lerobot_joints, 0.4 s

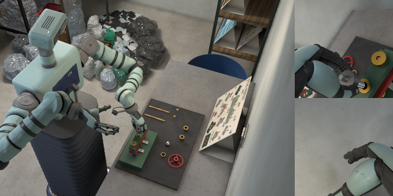R joints 82 88 -35 123 -136 82 -64, 464 -221 662, 65 71 -28, 71 -69 -9, 81, tips 13 -10 103, 18 89 104, 3 90 105. L joints 44 35 -51 121 65 -113 98, 414 68 208, -1 0 -100, -98 19 1, 25, tips 12 -19 104, 20 -56 106, 5 -58 105. Torso joints 408. Base. Camera 892 -830 1608, -29 60 -75, 90 44 1
{"right_j1.pos": 82.4, "right_j2.pos": 88.0, "right_j3.pos": -35.2, "right_j4.pos": 122.7, "right_j5.pos": -136.2, "right_j6.pos": 81.7, "right_j7.pos": -64.3, "right_grip.pos": 100, "right_thumb_x.pos": 12.6, "right_thumb_y.pos": -10.3, "right_thumb_z.pos": 103.3, "right_index_x.pos": 17.8, "right_index_y.pos": 89.0, "right_index_z.pos": 104.3, "right_middle_x.pos": 3.4, "right_middle_y.pos": 89.6, "right_middle_z.pos": 105.3, "left_j1.pos": 44.3, "left_j2.pos": 35.2, "left_j3.pos": -50.8, "left_j4.pos": 121.5, "left_j5.pos": 64.6, "left_j6.pos": -113.1, "left_j7.pos": 98.4, "left_grip.pos": 31, "left_thumb_x.pos": 12.2, "left_thumb_y.pos": -19.1, "left_thumb_z.pos": 104.4, "left_index_x.pos": 20.2, "left_index_y.pos": -55.7, "left_index_z.pos": 105.6, "left_middle_x.pos": 4.7, "left_middle_y.pos": -57.7, "left_middle_z.pos": 105.1, "t1.pos": 408.3, "forward.pos": 0.0, "left.pos": 0.0, "turn_left.pos": 0.0}

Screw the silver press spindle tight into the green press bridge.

{"right_j1.pos": 82.4, "right_j2.pos": 88.1, "right_j3.pos": -35.2, "right_j4.pos": 122.8, "right_j5.pos": -136.2, "right_j6.pos": 81.7, "right_j7.pos": -64.2, "right_grip.pos": 100, "right_thumb_x.pos": 12.6, "right_thumb_y.pos": -10.3, "right_thumb_z.pos": 103.3, "right_index_x.pos": 17.8, "right_index_y.pos": 89.0, "right_index_z.pos": 104.3, "right_middle_x.pos": 3.4, "right_middle_y.pos": 89.6, "right_middle_z.pos": 105.3, "left_j1.pos": 43.7, "left_j2.pos": 35.1, "left_j3.pos": -51.2, "left_j4.pos": 121.0, "left_j5.pos": 63.6, "left_j6.pos": -112.2, "left_j7.pos": 97.9, "left_grip.pos": 12, "left_thumb_x.pos": 14.2, "left_thumb_y.pos": -36.3, "left_thumb_z.pos": 99.5, "left_index_x.pos": 19.0, "left_index_y.pos": -46.5, "left_index_z.pos": 103.1, "left_middle_x.pos": 4.6, "left_middle_y.pos": -49.9, "left_middle_z.pos": 102.4, "t1.pos": 408.3, "forward.pos": 0.0, "left.pos": 0.0, "turn_left.pos": 0.0}
